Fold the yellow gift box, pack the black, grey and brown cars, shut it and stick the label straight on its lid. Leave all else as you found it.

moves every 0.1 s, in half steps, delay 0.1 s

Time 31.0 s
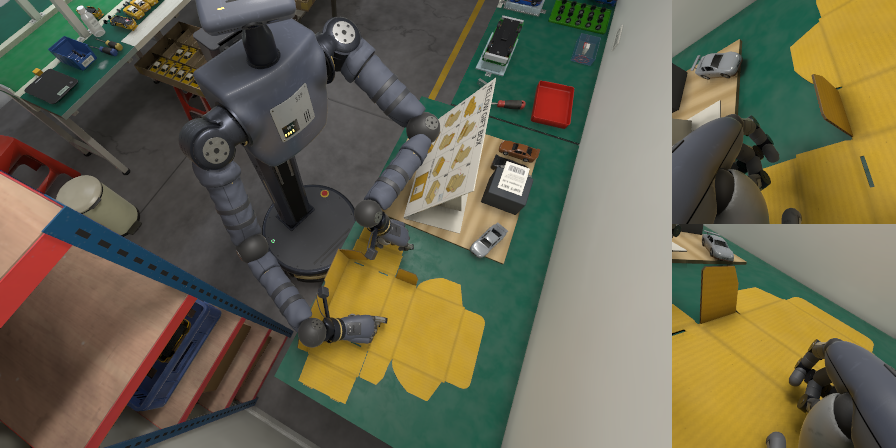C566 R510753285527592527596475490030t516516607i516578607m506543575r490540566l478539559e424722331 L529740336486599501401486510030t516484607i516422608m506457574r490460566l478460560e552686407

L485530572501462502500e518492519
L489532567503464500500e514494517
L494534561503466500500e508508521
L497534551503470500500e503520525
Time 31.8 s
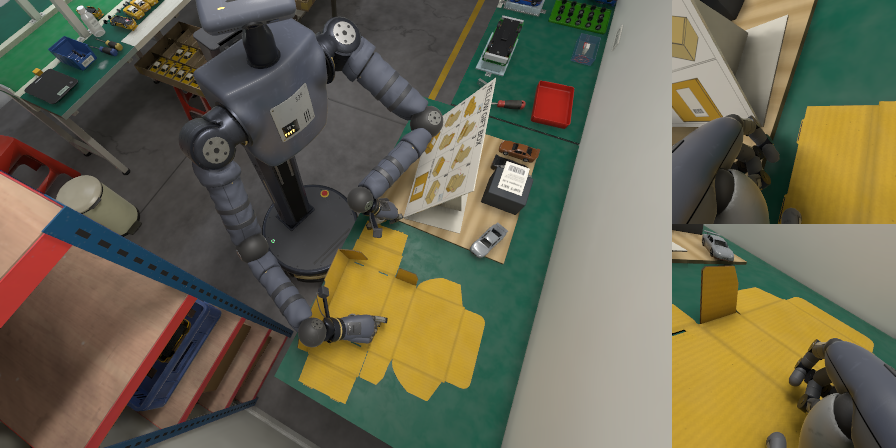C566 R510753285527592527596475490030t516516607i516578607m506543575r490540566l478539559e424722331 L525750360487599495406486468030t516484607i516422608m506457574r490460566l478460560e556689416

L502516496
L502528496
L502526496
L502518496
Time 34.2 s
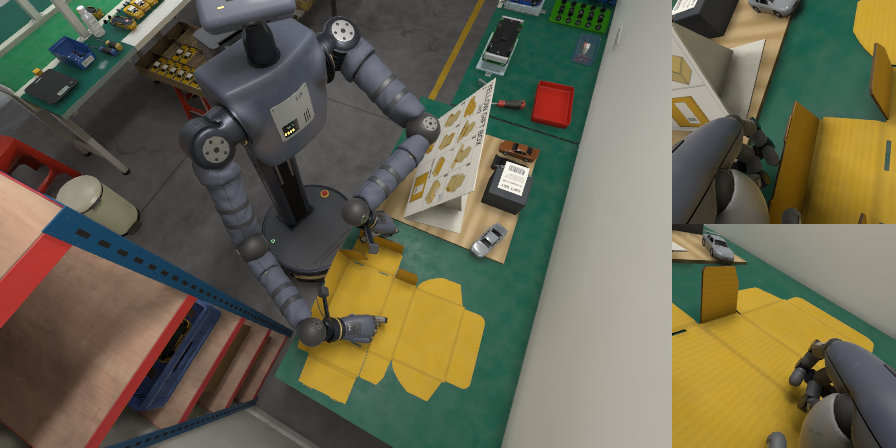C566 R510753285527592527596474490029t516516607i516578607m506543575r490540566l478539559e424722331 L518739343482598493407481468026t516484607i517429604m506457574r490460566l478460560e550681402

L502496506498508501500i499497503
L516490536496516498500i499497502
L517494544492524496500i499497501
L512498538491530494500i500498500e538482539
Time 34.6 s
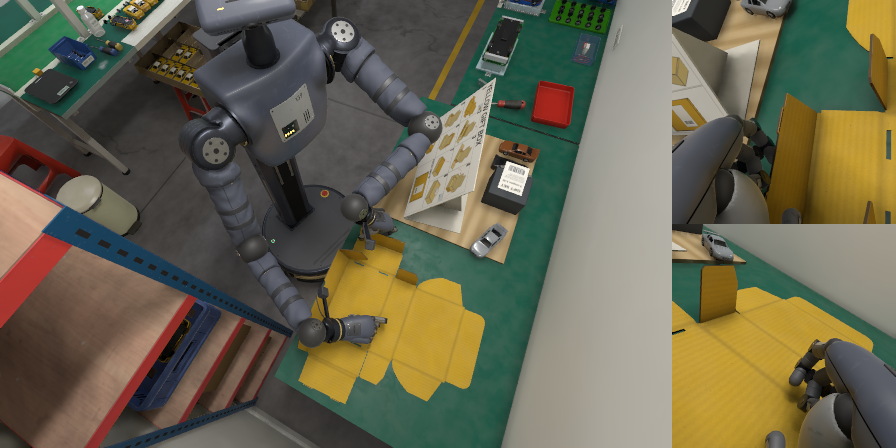C566 R510753285527592527596475490029t517516607i516578607m506543575r490540566l478539559e424722331 L518738347482598492405481477029t516484607i516424610m506457574r490460566l478460560e552681404

L508500531493534493500
L505500528494534492500i500499499
Rt496497499 L504502527493534493500i500500498
L504502527493534493500
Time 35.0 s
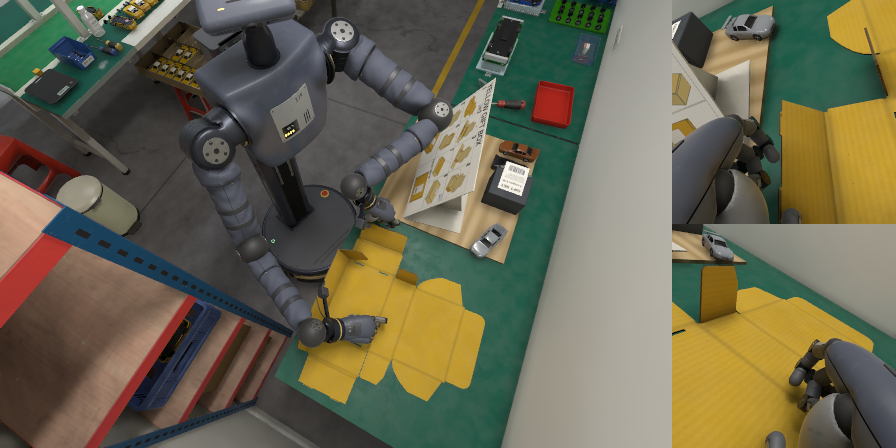C566 R510753285527592527596475490029t517516607i516578607m506543575r490540566l478539559e424722331 L519738354485598490401486503030t516484607i516422609m506457574r490460566l478460560e559678412

L504504527493534493500
L506504525493534493500
L506502525493534493500e522478538
L504502527493532493500
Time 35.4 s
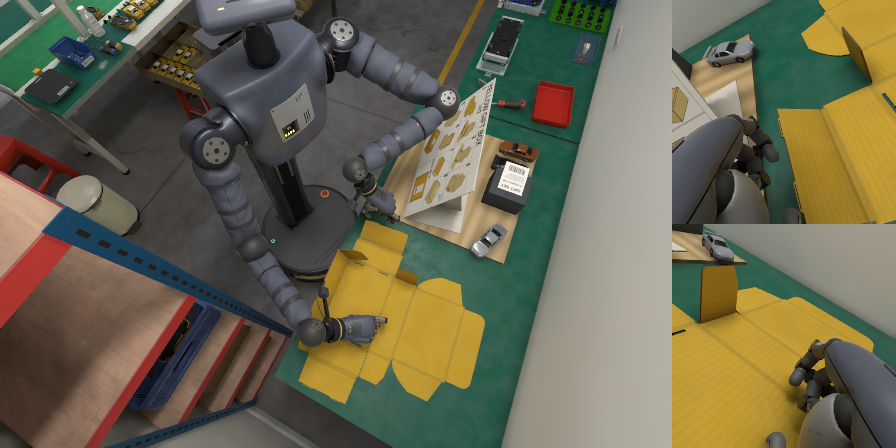C566 R510753285527592527596475490030t516516607i516578607m506543575r490540566l478539559e424722331 L520738360488598488404491526030t516484607i516422608m506457574r490460566l478460560e565675420

L504504527493532493500e522494551
L504504527491534494500
L505504528491534494500
L506502525491534491500
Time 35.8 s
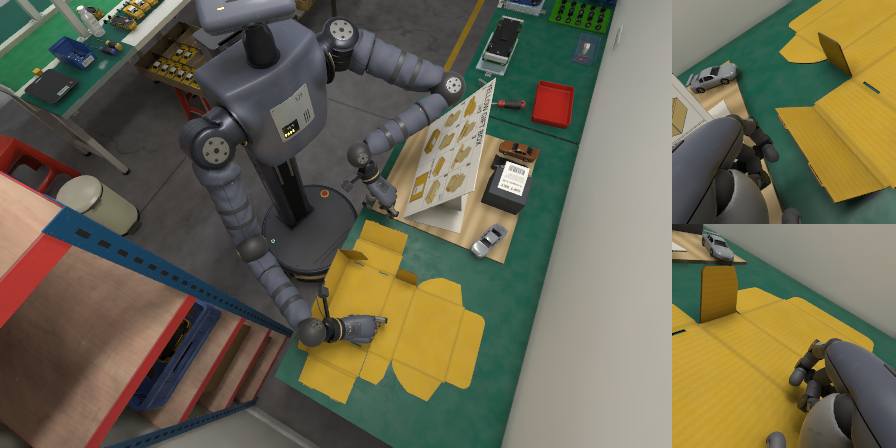C566 R510753285527592527596475490030t516516607i516578607m506543575r490540566l478539559e424722331 L521738367490598483415500553030t516484607i516422608m506457574r490460566l478460560e569673431

L506502525491534491500
L505504524493530493500e514478551
Rt496497500 L503504515496518498500
hold
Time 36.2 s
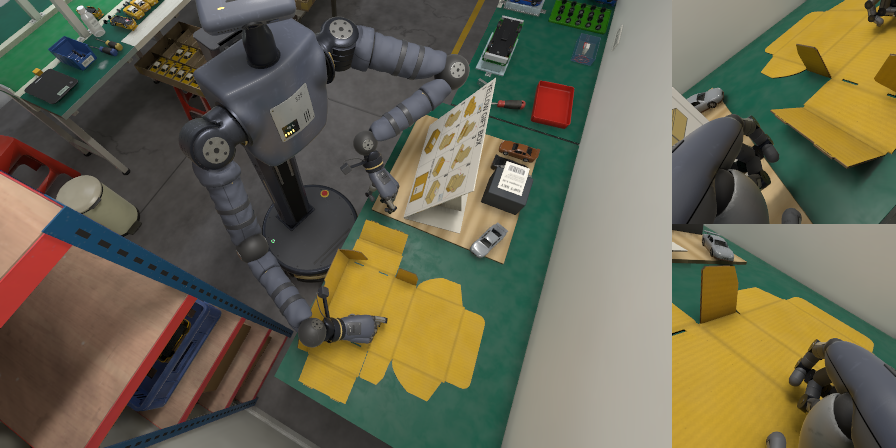C566 R510753285527592527596475490030t516516607i516578607m506543575r490540566l478539559e424722331 L522738373491597479430509571030t516484607i516422608m506457574r490460566l478460560e573669443

hold
hold
L502502496500500500500
Lt501501504i500497506m500500504
Lt504508512i501488514m499498520
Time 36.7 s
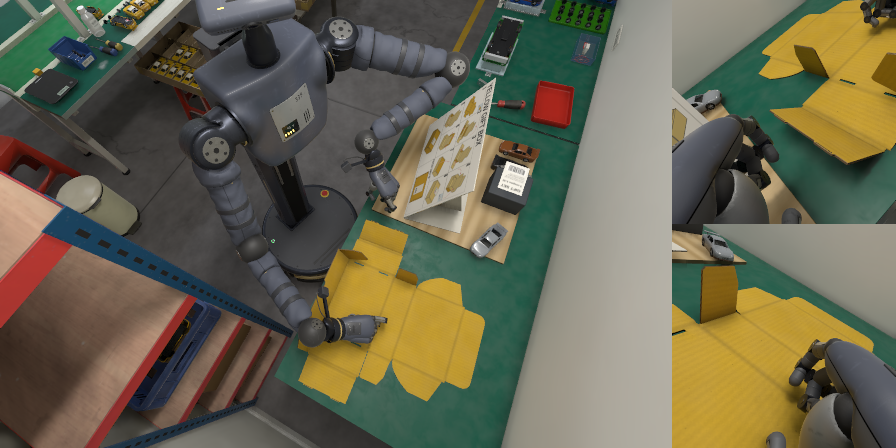C566 R510753285527592527596475490029t516516607i516578607m506543575r490540566l478539559e424722332 L522738374491597479431509572030t516484607i516422608m506457574r490460566l478460560e573668444

Lt499518516i503479516m498477542
Rt496496499 Lt498523512i505477509m500445544
Lt498519504i505489503m501446528
Lt500511500i505498501m502464510
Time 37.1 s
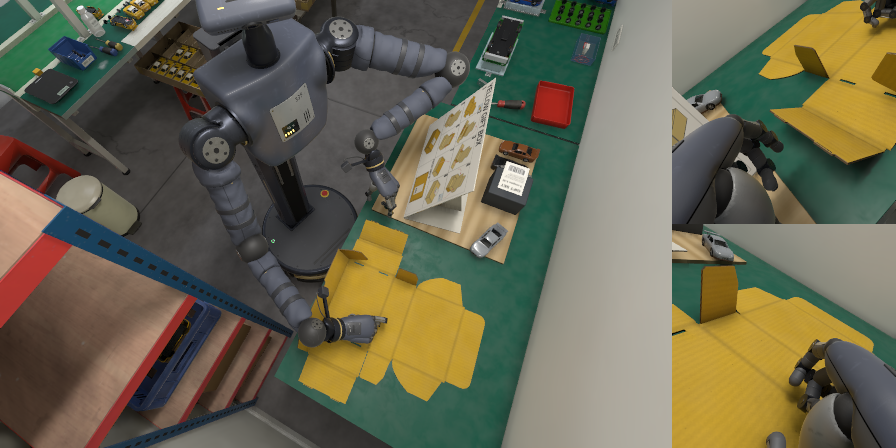C566 R510753285527592527596475490030t516516607i516578607m506543575r490540566l478539559e424722331 L522738374491597479431509572068t516501623i518400624m504435617r490460566l478460560e573668444

Rt496496500 Lt500505499i504498500m501482500
hold
Li501498499
L501502494t499496501i500506501m500504500
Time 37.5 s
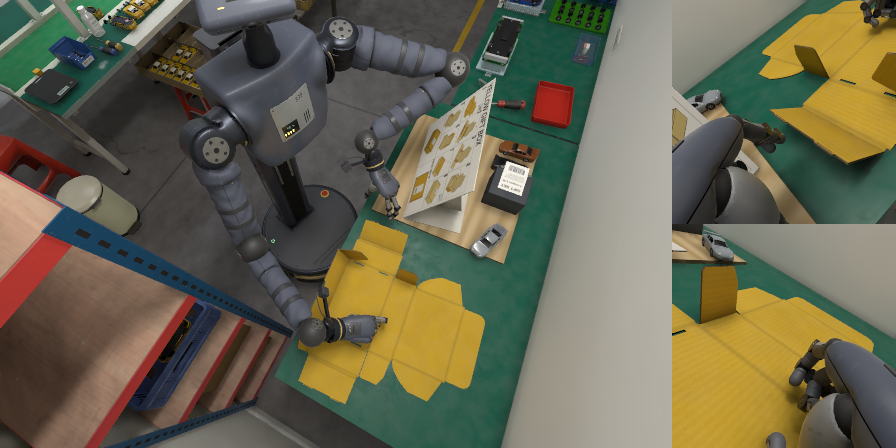C566 R510753285527592527596475490030t516516607i516578607m506543575r490540566l478539559e424722331 L522739374491597479431509572096t516512623i524395624m506395626r490460566l478460560e573668444

L497512490497496507500t500488501i500514501m500512500
Rt496496499 L494522485492494513500i500515501m500512500
Rt496495499 L497528485487492517500t500487500i500512500m500512500
L501532487486492518500t499488500i500511500m500512500
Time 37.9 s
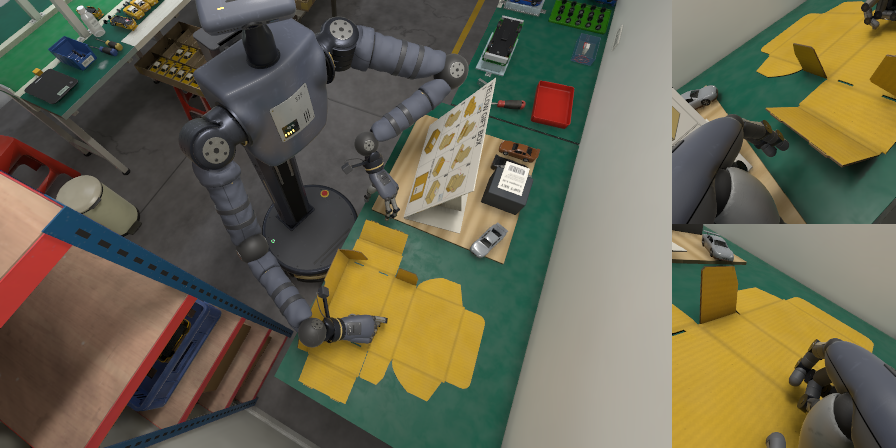C566 R510753285527592527596475490030t516516607i516578607m506543575r490540566l478539559e424722331 L521740373488597477430508571086t515504624i524405626m506402625r490460566l478460560e572671445

L502524482481494518500t499487500i500511500m500512500
L500512476478498521500t500487500i500511500m500512500e497514530
L499500471477500524500t500489500i500512500m500512500
Rt496495499 L500496468480502524500t500490500i500511500m500512500
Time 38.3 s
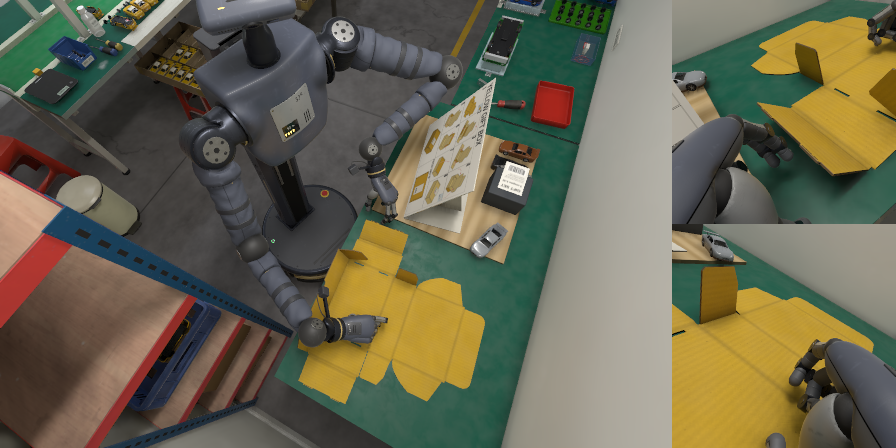C566 R511753285527592527596475490030t516515607i516578607m506543575r490540566l478539559e424722331 L520745368474589462425507566053t515488624i524421626m506419625r490460566l478460560e571676451

L498512462488502518500t500491500i500506500m500507500
Rt496494499 L493530456494502512500t500498500i500503500m500505500
L489530454t500497500i500501500m500503500e492522461
L491518457i500502500m500502500e494512457
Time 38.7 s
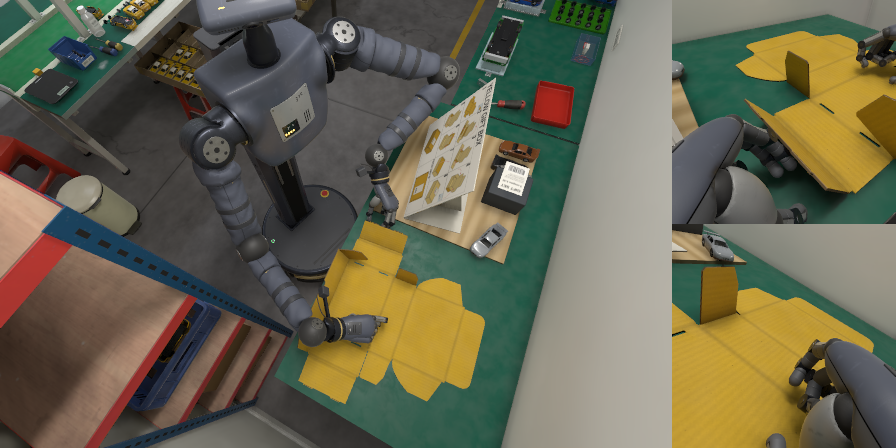C566 R511753285527592527596475490031t515515607i516578607m506543575r490540566l478539559e424722331 L519746362463581454425503567032t515477624i524431626m506429625r490460566l478460560e570679452

L494496465498498494500t501488497i499507498m500505498r500500498l501500498
L497476468497498490500t502479494i499510497m500510496r500500497
Rt497494499 L495464469500498483500t500500501i500498500m500499500r500500501l500501500
L493460466504500475500i501493502m500496502r500500502e500482441
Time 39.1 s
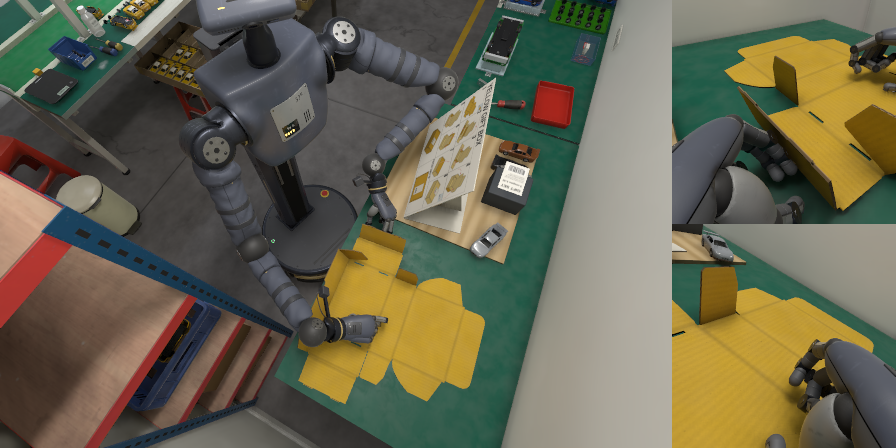C566 R511753285527592527596475490031t515515608i516578607m506543575r490540566l478539559e424722331 L517746353465581452425507566015t516467622i523438624m506436623r490460564l479460558e569681444

Rt497494499 L495460462509502471500t499511503i502490502e498472428
L495462459512506469500i502489503e495464425
Rt497493499 L495464455513510466500i502488503
L495464452513512466500t500501500i502489502
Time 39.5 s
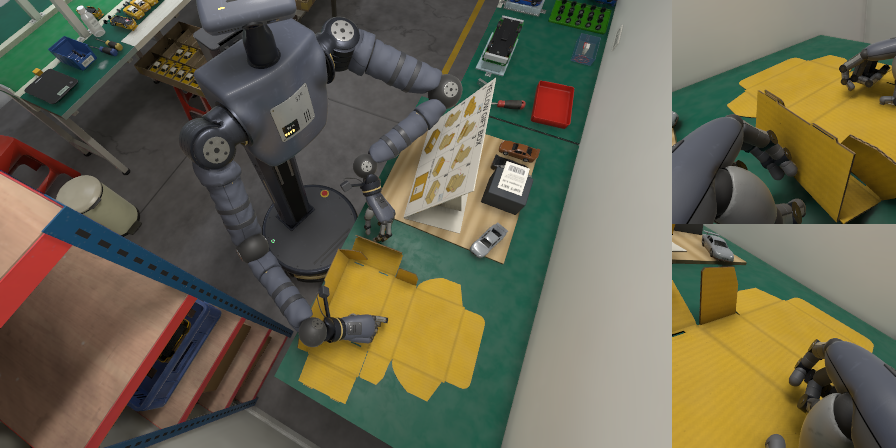C566 R511752285527592527596475490031t516514608i516578607m506543575r490540566l478539559e424722331 L516738347481588457429518568024t515473624i523437624m506432625r490460566l478461559e568675430

L494472450510512469500i502490502
L493482449508510470500i501493501
Rt497493499 L492492451508508477500e477476440
L493492456508506487500i500498500
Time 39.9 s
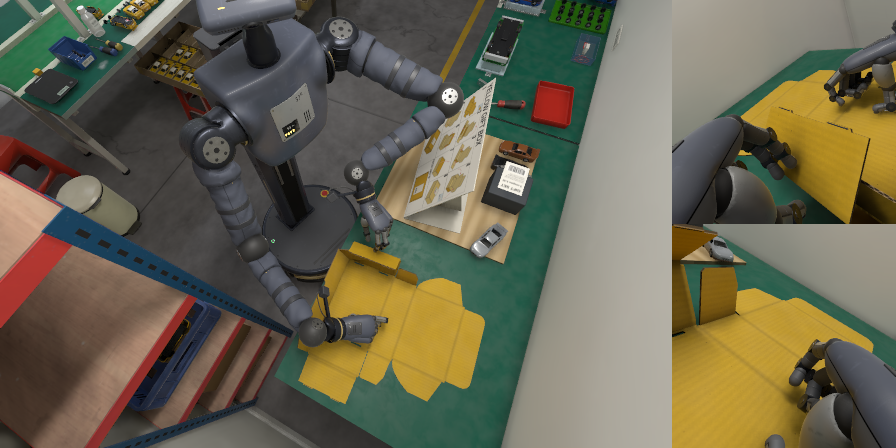C566 R511752285527592527596475490031t516514608i516578607m506543575r490540566l478539559e424722331 L515731337500593464441529575029t515474624i525428626m506432625r490460566l478461559e564669415

Rt498493499 L502480479512500496500
L512464506515496504500i500501500
L518454529516492508500i500502500
Rt497493499 L520448535514490512500i500503499e521458529
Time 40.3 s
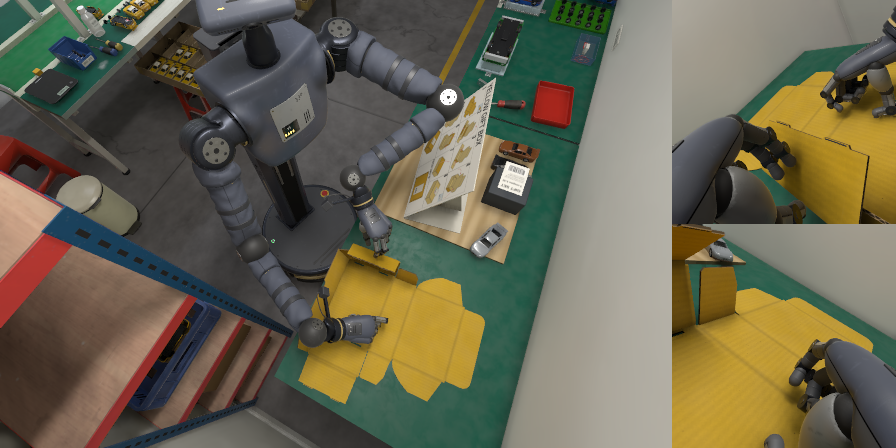C566 R511752285527592527596475490031t516514608i516578607m506543575r490540566l478539559e424722331 L514727333505595470443527578030t515474624i524427626m506432625r490460566l478461559e563663410

L516448523514488517500e519456526
L511452509514490517500i499502499e514460520
L506470501510494510500i499502500e506476508
Le501494502
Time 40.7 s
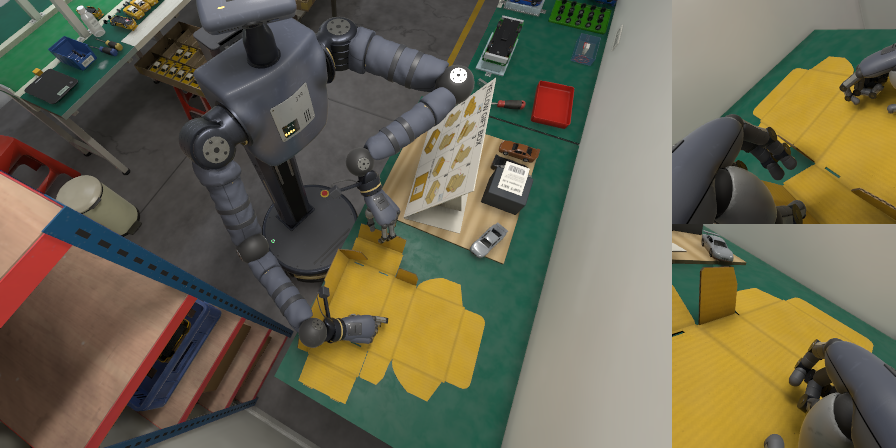C566 R511752285527592527596475490031t516514608i516578607m506543575r490540566l478539559e425721331 L518715340495598482435511575028t515474624i524430625m506432625r490460566l478461559e567654416

Li500501500
hold
R494524502t498500498i500496500 L499504496
R494508502t500511498i501489500 L490510490500502503500
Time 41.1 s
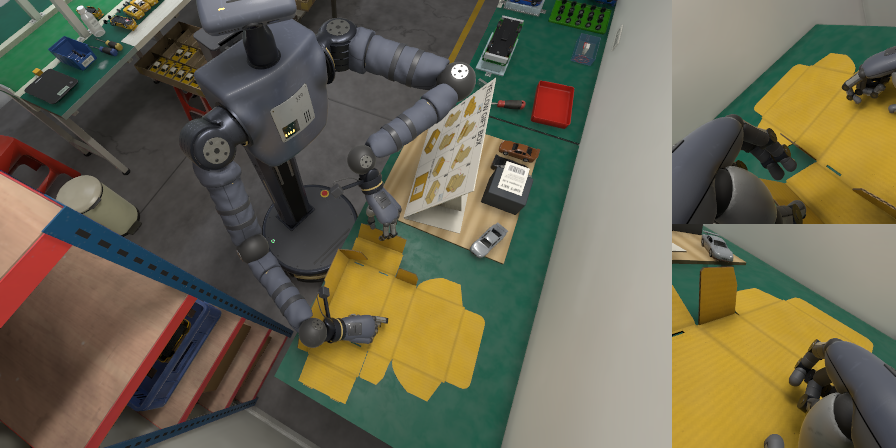C566 R511752285527592527596475490031t516514608i516578607m506543575r490540566l478539559e424722331 L518713341494598483434509574027t515474624i524432625m506432625r490460566l478461559e567653416

R492486503t499503499i500498500m500500499 L478514484502502506500
R490464503500504497500t500506499i500497499m500500497r500500498l501500498 L470516482502500506500
R483450504500510497500t501508498i501494498r500500497 L465518486501500504500e482510468
R474450509499514498500t501501500i500497501m500500501r500500501l500500501 L461520486501500504500
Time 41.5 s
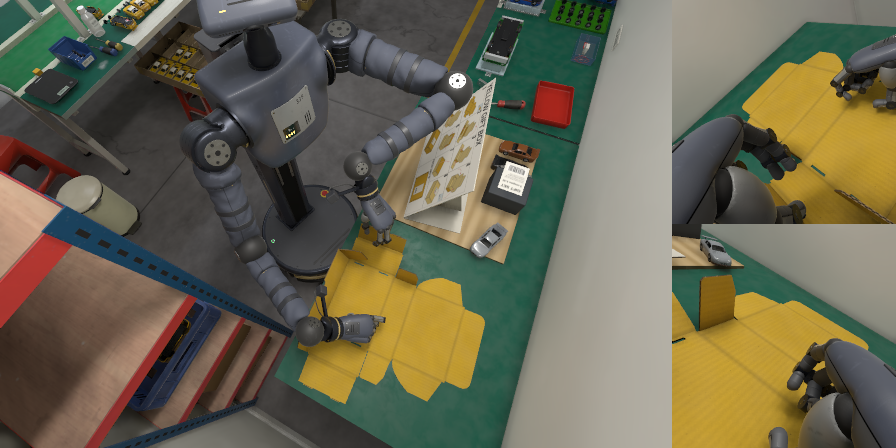C566 R509748285528592527596475488022t516521607i517572607m506544573r490540565l479539559e422722332 L513716337490598484434505575027t515474624i524432625m506432625r490460566l478461559e565656412

R464458511499516498500t501501500i500497501e471512525 L456522483502500506500
R451478511500518500500t501501501r500500502 L453524479502500506500
R440496513500522500500 L455526478502500506500
R437496511500524500500t500501499i501497499l501500499 L456526480502502506500
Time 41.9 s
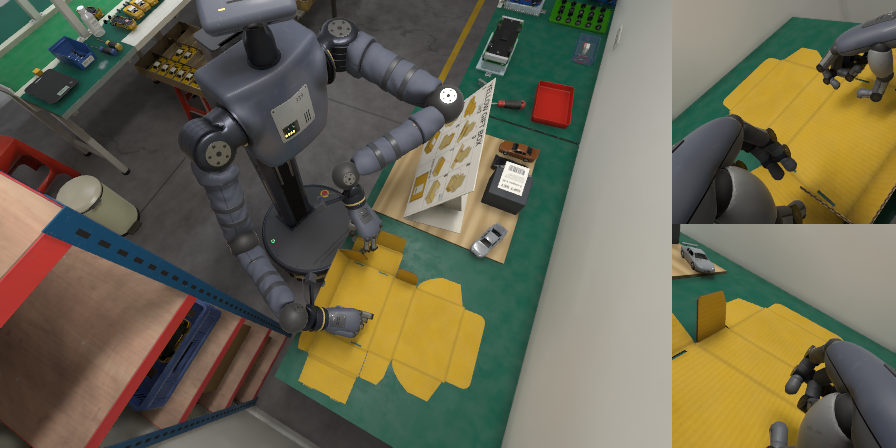C566 R500741288532592522593474475016t517525607i517568608m506543574r490540566l478539560e415725337 L503721333486598486434502575027t515474624i524432625m506432625r490460566l478461559e560659405

R437486511500522500500t500504498i501494498m500500497r500500497l501500497 L454524481503502508500
R438480510500522500500t500501500i500500501m500501500r501500500l501500500 L455522478503502508500e471518469
R438480510498522501500i499502501m500500501r500500501l500500501 L455522478503502508500e472514471
R438484510498522501500 L458522479503502508500
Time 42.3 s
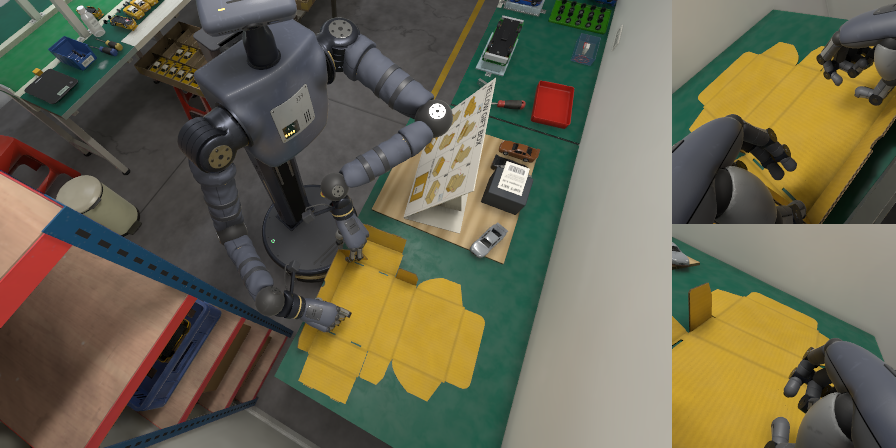C566 R486737290535592515587473459012t517528606i518565607m506544573r490540565l479539559e404728347 L492727329481597489435496576027t515474624i524432625m506432625r490460566l478461559e553665398

R438492513500522500500 L462524481503502508500
R445502512500520500500e472504554 L468528483500500507500
R455512510498516501500e482504550 L478530486500500507500
R469520505498512501500e484502539 L489530488
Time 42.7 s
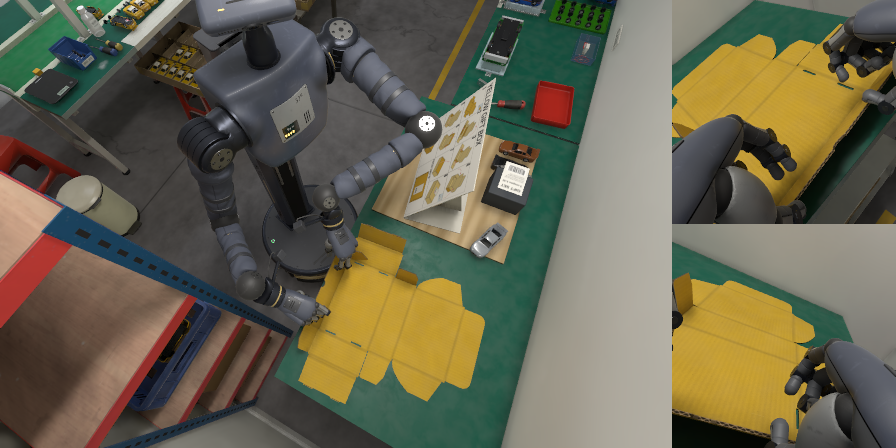C566 R473736292537592508579473446013t517527606i517567608m506543575r490540566l479539560e396729359 L484732325475596490436491576027t515474624i524432625m506432625r490460566l478461559e547669393

R481526501501510502500e475496523 L499530491501500502500
R496530498500506500500e473492507 L504530495501500502500
R506532498e486496500 L508526497
R507520500e497500500 L506516498
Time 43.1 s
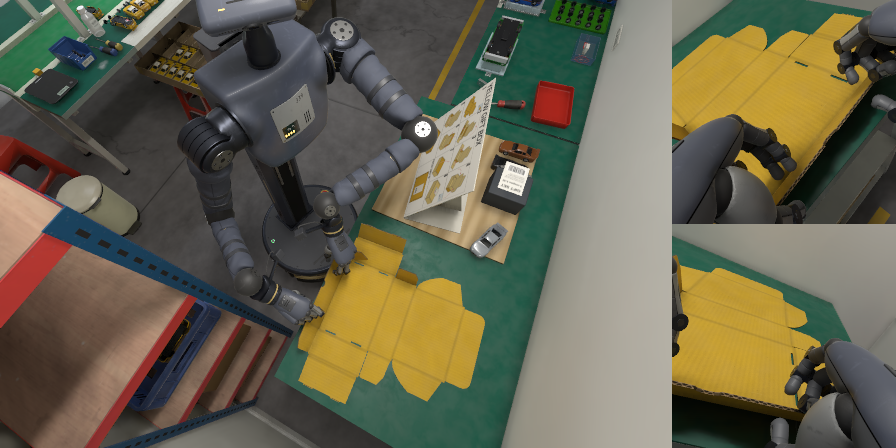C566 R470741292537593506576473441013t517527606i517567608m506543575r490540566l479539560e391728364 L483738323473596492436489576027t515474624i524432625m506432625r490460566l478461559e545673393

hold
R503506500
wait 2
Rm500501503
L500498500
L500498503
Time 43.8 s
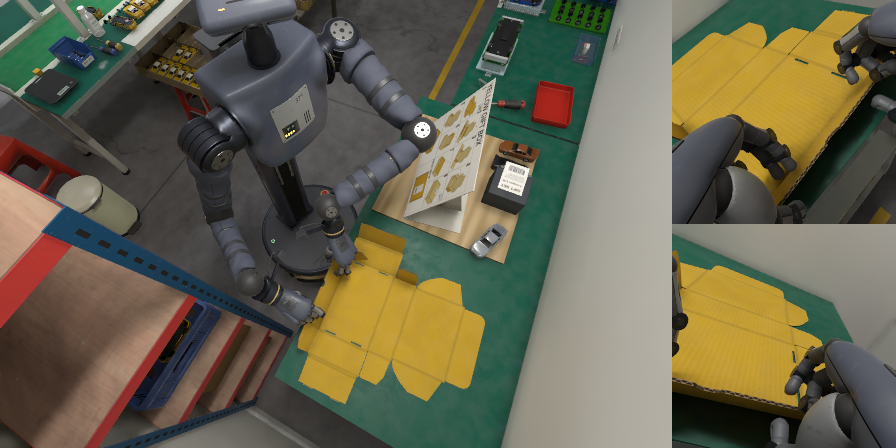C566 R471743292537593505576473441013t517527606i517567608m506543573r490540566l479539560e390728364 L484740323473596491436489576027t515474624i524432625m506432625r490460566l478461559e545674393

Rm499501504 L501498502
hold
hold
Rm500501504
Rt500505500i501495500m500501502 Lt500495500i500504500m500505500
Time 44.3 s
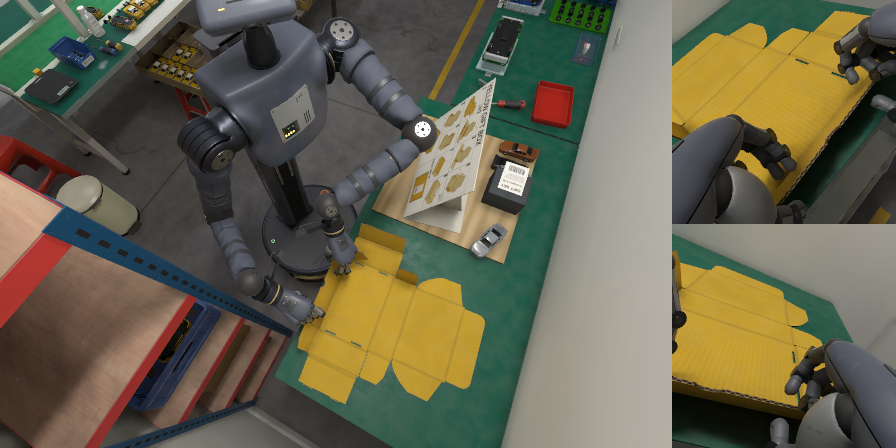C566 R471743292537593505576473441013t517527606i517567608m506543573r490540566l479539560e390728364 L484740323473596491436489576027t515474624i524432625m506432625r490460566l478461559e545674393

hold
Ri501495500 Lt500495500i500504500m500505500
Rt500502500i500495500m500500502 Lt500496500i500505500m500505500
Ri500495500m500500502 Lt500496500m500505500
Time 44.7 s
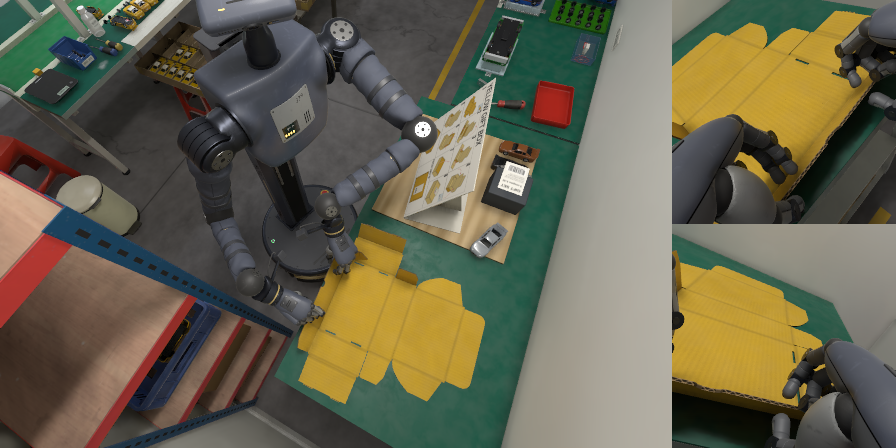C566 R471743292537593505576473441006t517532607i518562608m506543572r490540566l479539560e390728364 L484740323473596491436489576017t515469624i524436625m506437625r490460566l478461559e545674393

Rt500502500i500495500 Lt500496500i500505500m500505500
Rt500503500i501495500 Lt500501500i500505500m500506500
Rt500503500i501495500 Lt500501500i500500499m500505500
Rt500503500i501495500 Lt500497499i500502499m500501499
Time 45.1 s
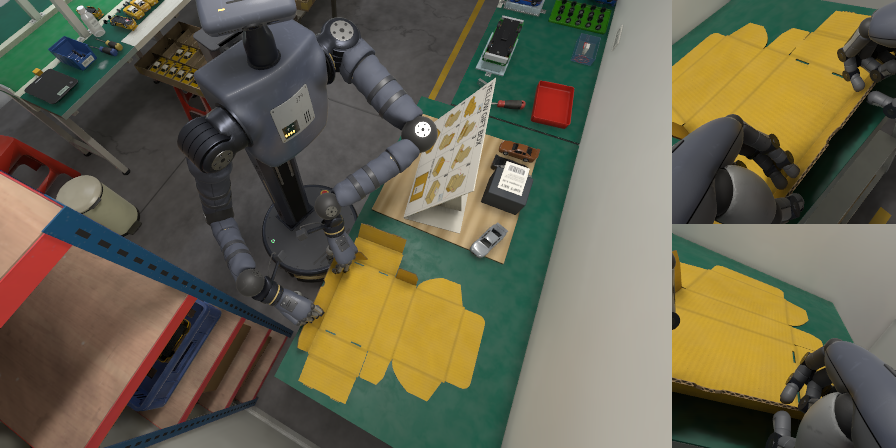C566 R471743292537593505576473441000t517534607i519556608m506543572r490540566l479539560e391728364 L484740323473596491436489576012t515469625i524440626m506443626r490460566l478461559e545674393

Rt500503500i500496500 Lt500491498i499504499m500503498r500500499l501499500
Rt500503499i500499499 Lt501489497i499505499m500504497r500500497l501499498
Rt500500499i500498498 Lt500489497
Rt501503497i501495496m500501500r500500498l500500498 Lt500488497i499506498m500505498r500500497l500500497
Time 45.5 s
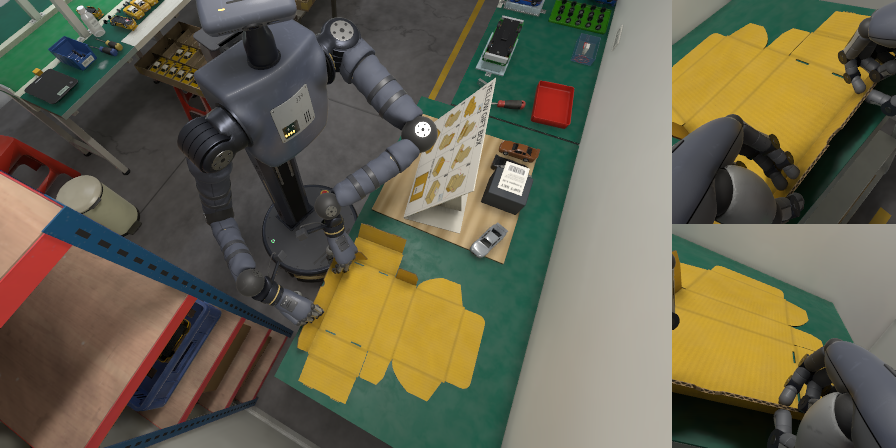C566 R471743292537593505576473441000t517536607i519554609m506543572r490540566l479539560e391728364 L484740323473596491436490576010t516467625i524441625m506444625r490460564l479461558e545674393

Rt501506496i501492495m500500497r500500497l501500497 Lt500488496r500500497
Ri502491495 Lt500486496i499507498m499505498r500500497l500500498
Rt501507497m500500497r500500497l501501497 Lt500485496r500500497l501499498
Rm500500497r500500497
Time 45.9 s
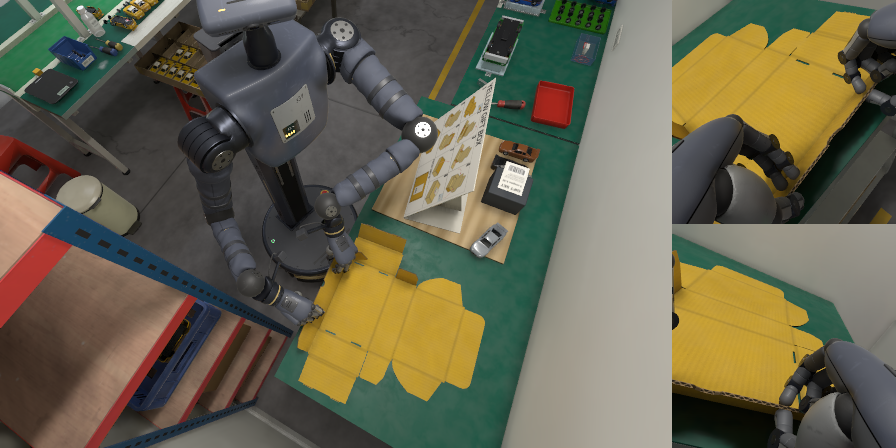C566 R471743292537593505576473441000t517536606i519553608m506543570r490540564l479539557e391729364 L484740323474596491436490576009t516467624i524441625m507444625r490460561l479461556e545674393

Rm500500497l501500498 Lt500485495i499508497m500505498r500499497l500499498
R500502503m500500497r500500497l500500498
Lr500499498l500500498
Rm500500497r500501497l500500498
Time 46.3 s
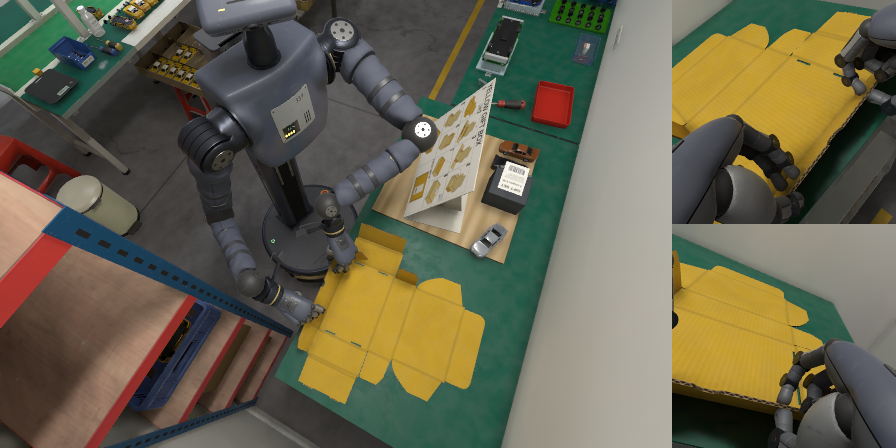C566 R471743292538593505576473441000t517537606i521553608m506543566r490540560l479540554e391729364 L484740323474596491436490576009t516467625i524441625m506445625r490459558l478459553e545674393

Lr500499498l500499498
Rm500501498r500501498l500501498
hold
Lt499485495m500504498r499499499
R500504503t502506497m500501499r500501499l500501499
Re501492504 L497504500e498496501
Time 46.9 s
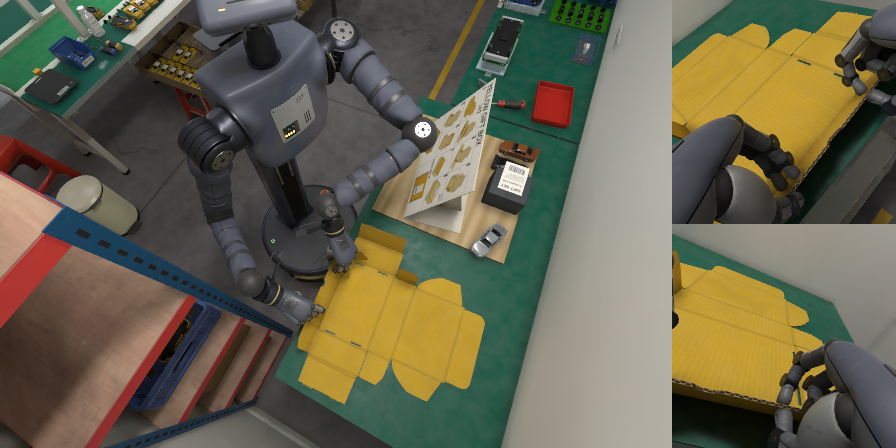C566 R471743292538593505576473441000t517537606i521553608m506544563r490541557l478541552e391728364 L484740323474596491436490576008t516467624i524442625m506445625r490458556l478458551e545674393

Re500484507 Le498492501
Rr499501499e500476507 Le497490502
Re501470509 Le495488503
R501506502e503466510 Le493484505
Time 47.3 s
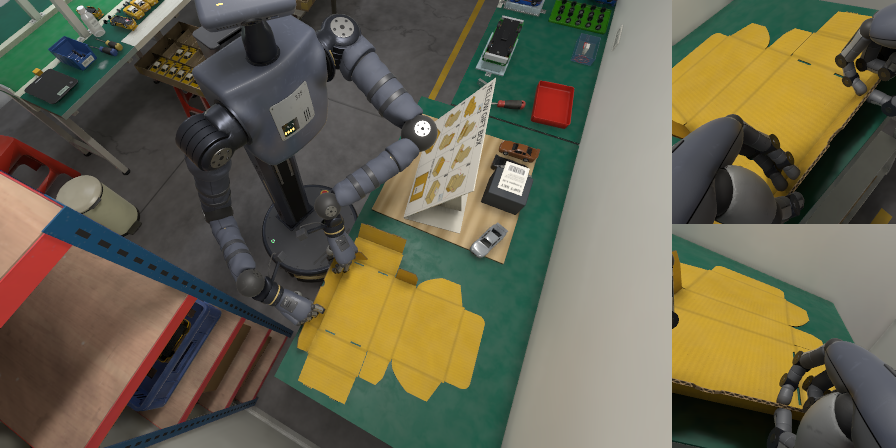C566 R471743292538593505576473441000t518537606i521553608m506545562r490542556l478542551e391725365 L484740323474596491436490576008t516467624i524442625m507445624r490457556l478458551e545672393

Re503464510 Le492484503
Re503464510 Lm499503499r500499500e492484503
R500504503e503466508 Le492484503
Re503468508 Le492486503
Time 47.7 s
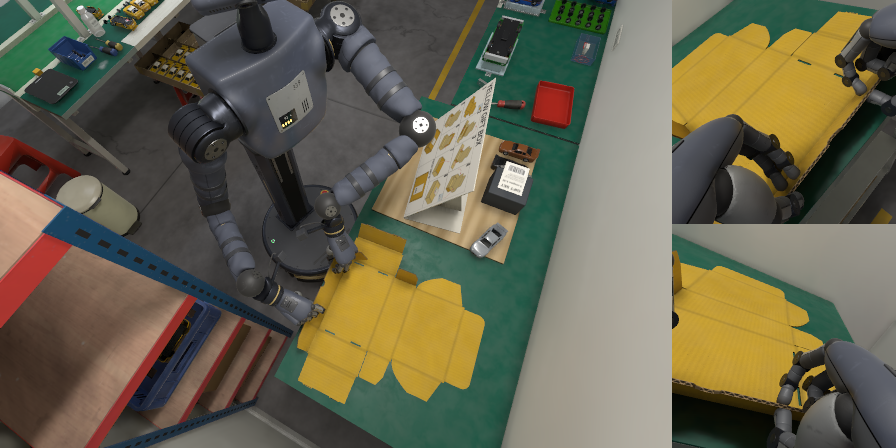C566 R471743292538593505576473441000t518537606i521552607m506545562r490543556l478542551e391717367 L484740323474596491436490576008t516467624i524442625m507445624r490457556l478458551e543669394

Re503474505 L500502500e495488503
Re502480503 Le497490502
R500502503501500502500
hold
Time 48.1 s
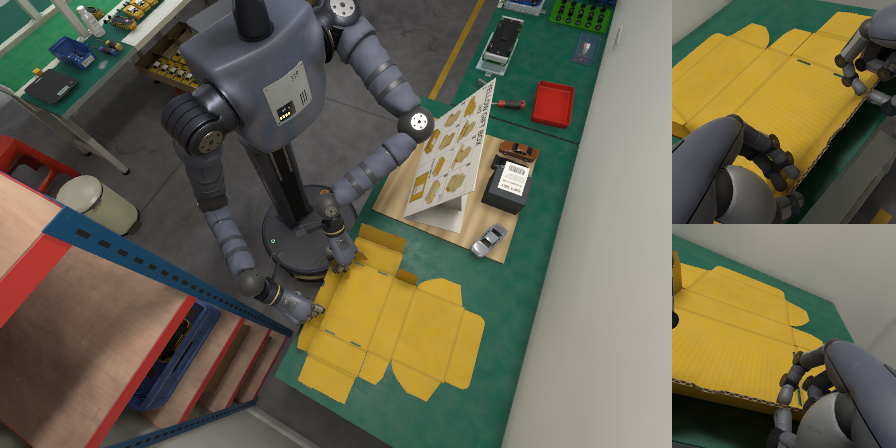C566 R471743292538593506576473441000t518537606i521552608m506545562r490543556l478542551e391712368 L484740323474596491436490576008t516467624i524441625m506445625r490457556l478458551e542666394

hold
L500502500501502502500
Lt498485495i498509497m500502500
hold
R502502506 L502502506
R506502523500504500500e485494513 L508502519501504502500
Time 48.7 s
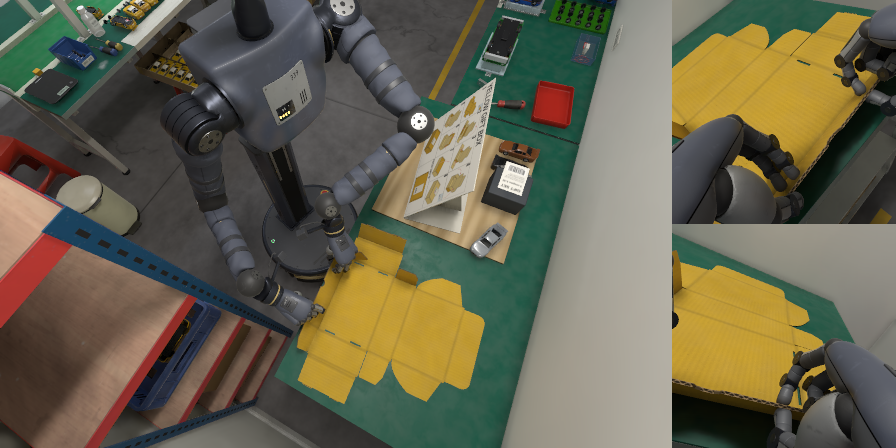C566 R471743292537593506576473441000t518537606i521553608m506545562r490543556l478542551e391711368 L484740323474596491436490576008t515467624i523442625m506445625r490457556l478458551e542666395

R510502542500508500500e473490524 L518502536501508502500
R515502558501510502500e471488535 L526504553501512502500t501485495i499507498m500506497
R519502568501512502500t503507497i499493497e476490542 L530504559503514500500
R520502569500512500500e482490547 L533504563503514500500
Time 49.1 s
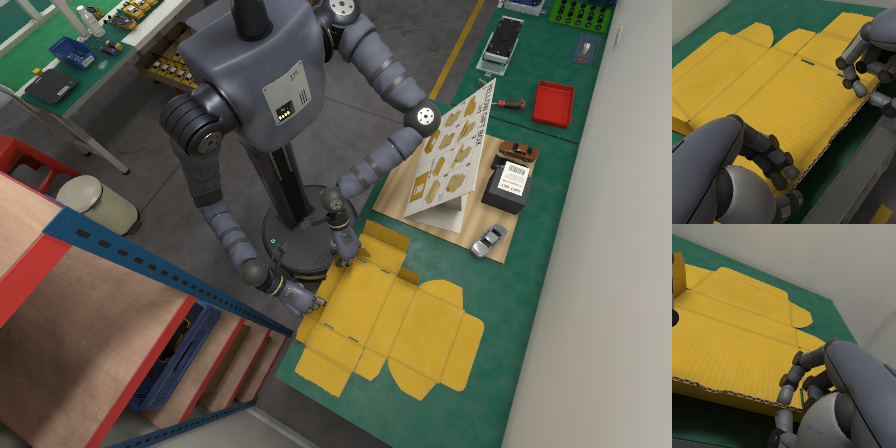C566 R472744299537593504573473437000t517537606i521552607m506545562r490543556l478542551e387710373 L488739330473596491440490579007t516465624i523442625m506444626r490457556l478458551e548665399

R521502564500510500500e488492545 L529504558503512500500
R517502552500508500500e495492538 L523504550503510500500
R512502538501506502500e498494528 L517504537503508500500
R508502521503504500500e500498514
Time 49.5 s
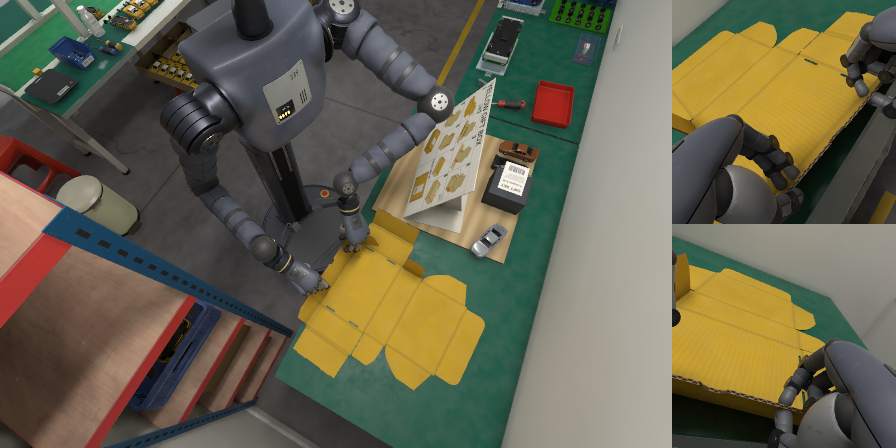C566 R476743312538593500568473432000t517537606i519552608m506545562r490543556l478542551e383708382 L494739341473596494447491584006t517464624i523441626m506444625r490457556l478458551e556662408

hold
R503502500500500500500
hold
hold
